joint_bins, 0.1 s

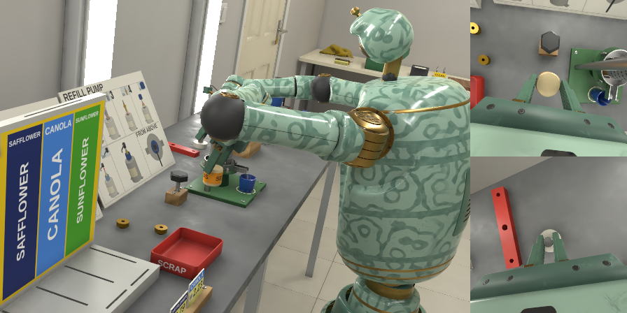R joints 99 29 -96 60 -124 66 18, 749 -244 42, 46 1 -89, 1 -100 -1, 17. L joints 115 52 -99 134 -137 100 53, 466 191 125, 36 0 -93, 0 -100 -1, 46. Torso joints 210. Base. Camera -173 1468 639, 40 -86 -32, -88 -46 15

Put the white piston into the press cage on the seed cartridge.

128 128 128 128 128 128 128 21 131 115 133 124 133 132 128 87 128 128 128 128
